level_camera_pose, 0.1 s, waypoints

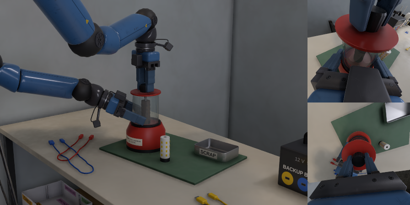R -28 350 1502, 0 100 0, 62 0 -78, 36. L -40 452 1503, 91 41 -1, -1 0 -100, 94. Base. Camera 570, 0 26 97, 100 0 0
R493587625500600500562500422036 L490613626591541499499500400094 B500500500

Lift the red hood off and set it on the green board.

R493587626500600500575500434000 L489615626590544498498499400094
